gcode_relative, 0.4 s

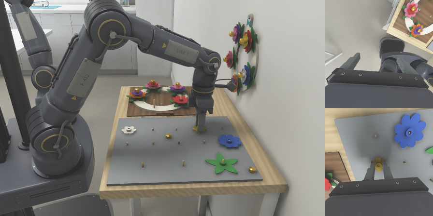R 515 -245 26, 0 0 -100, -31 -95 0, 23. L 299 278 252, 0 0 -100, 0 -100 0, 110. Base. Camera 127 -875 473, 33 82 -47, 93 -37 1

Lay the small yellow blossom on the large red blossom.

T1 G91 G1 X-0.3 Y0.1 Z-1.0 A0.0 B0.0 C0.0 S20.1
